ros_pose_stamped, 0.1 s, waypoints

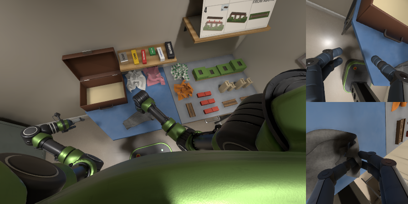R 400 -84 70, -10 -53 -84, -17 -82 54, 0, tips 0 -7 143, 12 10 146, -12 10 146. L 421 419 122, 34 -24 -91, 17 -94 31, 60, tips 0 39 145, 12 -38 147, -12 -38 146. Base. Camera 91 -13 939, 40 -10 -91, -24 -97 0
right_pose: {position: {x: 0.4005, y: -0.0837, z: 0.0703}, orientation: {x: 0.955, y: -0.095, z: -0.023, w: 0.282}}
right_gripper: {position: 0.0000}
right_thumb: {thumb_x: 0.0000, thumb_y: -0.0068, thumb_z: 0.1432}
right_index: {index_x: 0.0115, index_y: 0.0102, index_z: 0.1463}
right_middle: {middle_x: -0.0115, middle_y: 0.0100, middle_z: 0.1457}
left_pose: {position: {x: 0.4211, y: 0.4189, z: 0.1216}, orientation: {x: 0.971, y: 0.108, z: 0.160, w: 0.140}}
left_gripper: {position: 0.0598}
left_thumb: {thumb_x: 0.0000, thumb_y: 0.0390, thumb_z: 0.1454}
left_index: {index_x: 0.0115, index_y: -0.0379, index_z: 0.1467}
left_middle: {middle_x: -0.0115, middle_y: -0.0379, middle_z: 0.1465}
base: {forward: 0.0000, left: 0.0000, turn_left: 0.000}

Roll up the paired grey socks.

right_pose: {position: {x: 0.4048, y: -0.0667, z: 0.0636}, orientation: {x: 0.921, y: -0.066, z: -0.027, w: 0.382}}
right_thumb: {thumb_x: 0.0000, thumb_y: -0.0023, thumb_z: 0.1414}
right_index: {index_x: 0.0115, index_y: 0.0040, index_z: 0.1439}
right_middle: {middle_x: -0.0115, middle_y: 0.0045, middle_z: 0.1436}
left_pose: {position: {x: 0.4210, y: 0.4189, z: 0.1215}, orientation: {x: 0.972, y: 0.104, z: 0.156, w: 0.141}}
left_gripper: {position: 0.0605}
left_thumb: {thumb_x: 0.0000, thumb_y: 0.0395, thumb_z: 0.1454}
left_index: {index_x: 0.0115, index_y: -0.0383, index_z: 0.1467}
left_middle: {middle_x: -0.0115, middle_y: -0.0383, middle_z: 0.1465}
base: {forward: 0.0001, left: -0.0001, turn_left: 0.000}
